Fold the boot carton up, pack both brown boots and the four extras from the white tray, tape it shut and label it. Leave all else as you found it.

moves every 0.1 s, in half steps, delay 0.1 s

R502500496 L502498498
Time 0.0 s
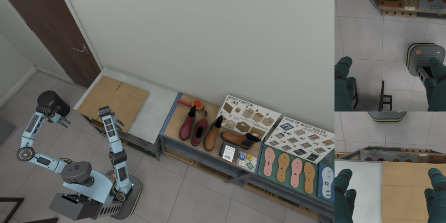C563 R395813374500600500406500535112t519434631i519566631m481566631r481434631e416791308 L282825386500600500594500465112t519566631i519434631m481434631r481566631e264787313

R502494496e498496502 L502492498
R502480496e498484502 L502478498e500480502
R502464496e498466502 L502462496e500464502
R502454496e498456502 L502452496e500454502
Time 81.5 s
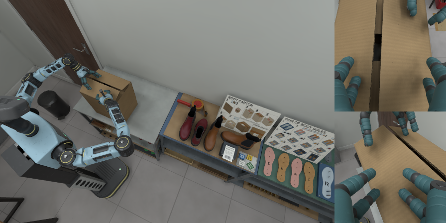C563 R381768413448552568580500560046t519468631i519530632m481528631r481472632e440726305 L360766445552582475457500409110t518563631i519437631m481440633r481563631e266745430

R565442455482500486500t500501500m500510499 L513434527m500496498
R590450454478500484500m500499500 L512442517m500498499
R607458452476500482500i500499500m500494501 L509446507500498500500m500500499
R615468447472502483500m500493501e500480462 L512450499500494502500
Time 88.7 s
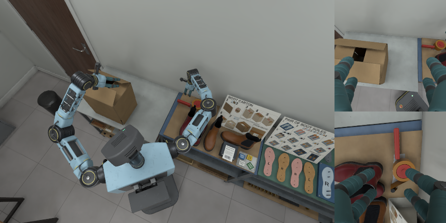C563 R541796439500600500546500589045t519469631i519531631m481531631r481470631e559726366 L413704398520577561595500470110t518563631i519437631m481437631r481563631e365712319

B498481517
B499486513
B499490508
hold
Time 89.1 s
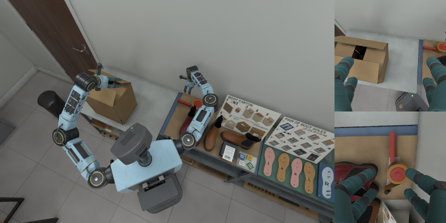C563 R541796444500600500542500591045t519469631i519531631m481531631r481470631e561726371 L414704397517577561597500474110t518563631i519437631m481437631r481563631e369712316

hold
hold
hold
R500498496
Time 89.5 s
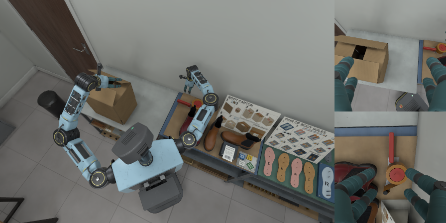C563 R541796444500600500542500591045t519469631i519531631m481531631r481470631e562726371 L414704397517577561597500474110t518563631i519437631m481437631r481563631e369711317

hold
hold
hold
hold
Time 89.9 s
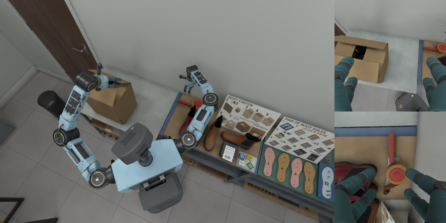C563 R541796444500600500542500591045t519469631i519531631m481531631r481470631e562726371 L414704397517577561597500474110t518563631i519437631m481437631r481563631e369711317

hold
R498500496 L497500494
R500508496e494510505 L500508496e502510502
R500520496e494524503 L500522496e502522502
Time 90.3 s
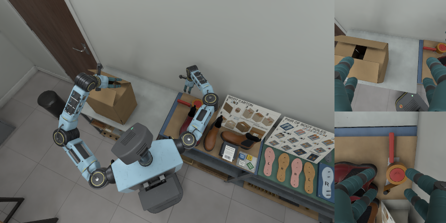C563 R541796444500600500542500591045t519469631i519531631m481531631r481470631e561727371 L414704397517577561597500474110t518563631i519437631m481437631r481563631e369712317

R500534496e496540502 L500538496e502538502
R500548496e494550503 L498550496e500550502
R498560496e492556505 L498562496e498560502
R498562496e492558505 L498562496e498560500
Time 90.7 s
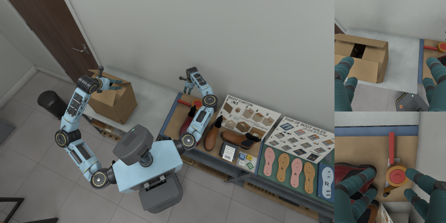C563 R541801444500600500542500591045t519469631i519531631m481531631r481470631e562732371 L414710397517577561597500474110t518563631i519437631m481437631r481563631e369717317

R498558496e494558505 L498558496e500558502
R500552496e496554502 L498552496e502554502
R500548496e496554502 L500550496e502554502
R500548496e494554503 L500550496e502552502
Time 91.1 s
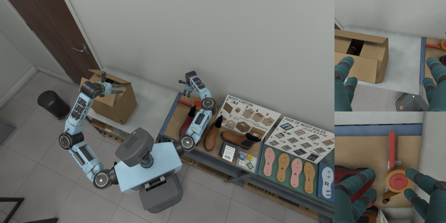C563 R541813444500600500542500591045t519469631i519531631m481531631r481470631e561744371 L414721397517577561597500474110t518563631i519437631m481437631r481563631e369729317

R500548496e494554505 L500550496e502552502
R500552498e494554505 L498554496e500554502
R498548498e494550505 L498550496e502550502
R498548496e494552503 L498548496e502550502
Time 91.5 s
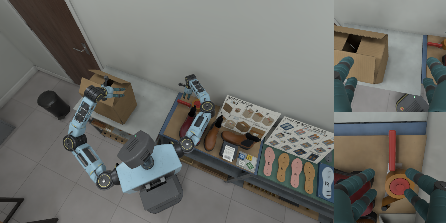C563 R541822444500600500542500591045t519469631i519531631m481531631r481470631e561753371 L414731397517577561597500474110t518563631i519437631m481437631r481563631e369738317

R498548496e496552502 L500548496e502552502
R500546496e496552502 L499548494e502550502
R500544496e496550502 L500546496e502550502
R500538496e496548502 L498540496e504544502
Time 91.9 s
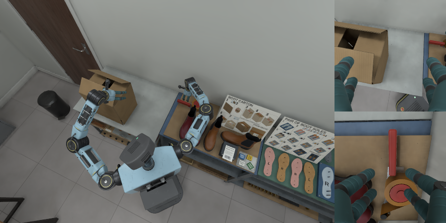C563 R541831444500600500542500591045t519469631i519531631m481531631r481470631e561762371 L414739397517577561597500474110t518563631i519437631m481437631r481563631e369747317

R500526496e496538502 L498528496e506534503
hold
hold
hold
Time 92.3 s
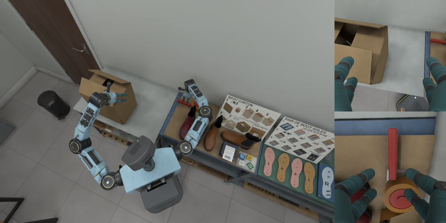C563 R541835444500600500542500591045t519469631i519531631m481531631r481470631e562766371 L414744397517577561597500474110t518563631i519437631m481437631r481563631e370751317

hold
hold
R498510498t500503500i500498500m500498500r500503500
R500520498t500504499i500494499m500494499r500507499
R502540500t500516496i500477494m500477494r500524493 L500500496
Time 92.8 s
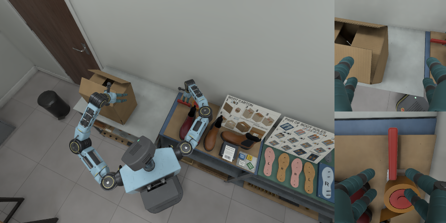C563 R541836444500600500542500591043t519471631i519530631m481530631r481471631e561767371 L414744397517577561597500474110t518563631i519437631m481437631r481563631e370751317

R502556502t500505499i500492499m500492499r500508499
R502574502500498500500t500515496i500478493m500479493r500521493
R502580502t500494502i500509503m500509503r500490503
R502578502
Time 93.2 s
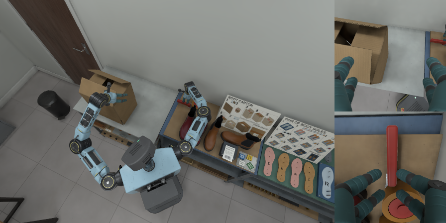C563 R541847445500600500541500591012t519484628i519512627m481513627r481488627e558771373 L414744397517577561597500474110t518563631i519437631m481437631r481563631e370751317

R502566500
R502548498
R500530498t500504500i500495500m500496500r500504500
R500516498i500495500m500495500r500505500
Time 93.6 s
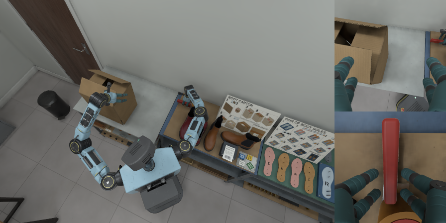C563 R542858445500600499541500591034t519475631i519525631m481525631r481475631e555776375 L414744397517577561597500474110t518563631i519437631m481437631r481563631e370751317

Rt500505500i500495500m500495500
Rt500504500i500495500m500495500r500505500
R498498496t500504500i500495500m500495500r500505500
Rt500504500i500495500m500495500r500505500
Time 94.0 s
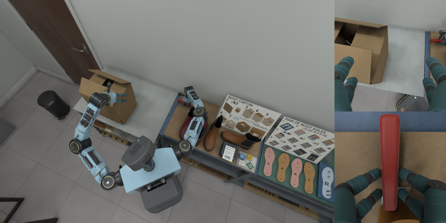C563 R542860446500600500541500591021t519481631i519518631m481519631r481481631e555777375 L414744397517577561597500474110t518563631i519437631m481437631r481563631e370751317

Rt500504500i500500499m500498500r500499500
Rt500506498i500489496m500489496r500511496
Rt500518492i500470485m500471485r500529485
Rt500528483i500457470m500458470r500543470
Rt500530481i500455466m500456466r500545466
Rt500529482
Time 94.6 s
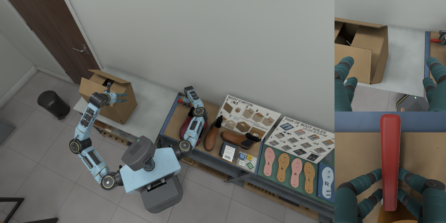C563 R542860446500600500541500591015t519484630i519516631m481515631r481484631e555777375 L414744397517577561597500474110t518563631i519437631m481437631r481563631e370751317

hold
hold
R500490496
R500478496
R500456496500498502500
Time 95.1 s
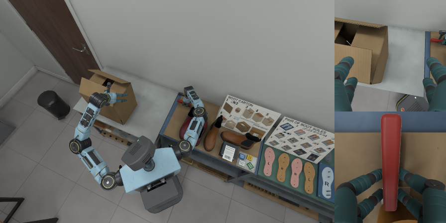C563 R542859445500600500541500591015t519485629i519516631m481515631r481484630e555776374 L414744397517577561597500474110t518563631i519437631m481437631r481563631e370751317

R499434494e515470494
R499404490e525456487
R498378486e527452485
R498356484e525450485
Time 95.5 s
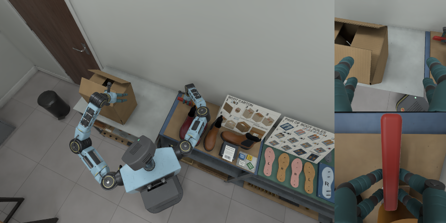C563 R542845445499600500540500591015t519485629i519516631m481516631r481485630e560770372 L414744397517577561597500474110t518563631i519437631m481437631r481563631e369751317

R498346482e522452482
R498340482e513450487
R498340482500500498500
R496338482504500500500t500528484m500456465r500543467
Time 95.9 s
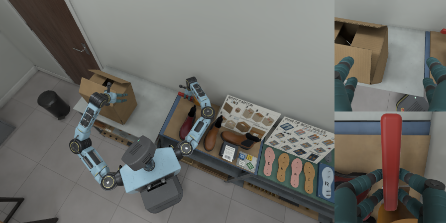C563 R542819443498600501540500592015t519485629i519516631m481516631r481485630e565761368 L414744397517577561597500474110t518563631i519437631m481437631r481563631e369751317

R494340485508500503500
R493340489515500512500
R491340493524500520500
R490340499535500528500e521474474
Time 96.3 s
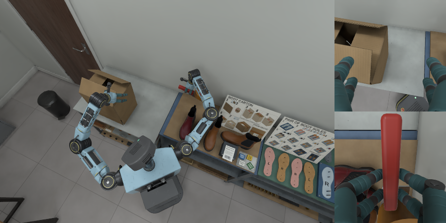C563 R541792441491599510541495591015t519485629i519516631m481515631r481484630e568756364 L414744397517577561597500474110t518563631i519437631m481437631r481563631e369751317

R488342501542500534500e523476471
R488342503546500537500
R486344503546500537500
R487346505548500539500
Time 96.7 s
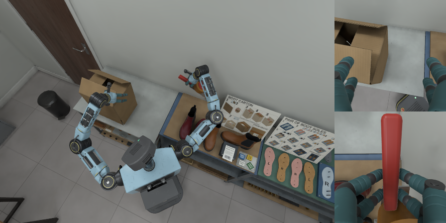C563 R539765443470589535544481588015t519485629i519516631m481515631r481484630e572753359 L414744397517577561597500474110t518563631i519437631m481437631r481563631e369751317

R485346506548500539500
R487346505548500539500
R487346505548500539500
R485346506548500539500e501484490
